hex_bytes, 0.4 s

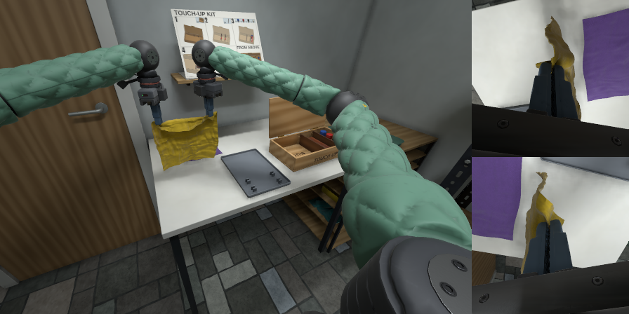R -105 267 739, 1 100 0, 76 0 -64, 2. L -282 266 657, 0 100 0, 0 0 100, 2. Base. Head -35 32. Camera 522, 0 54 84, 100 0 0

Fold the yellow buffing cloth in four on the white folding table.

76F930921800800800FFF7796CE923800800800FFF800800800800800
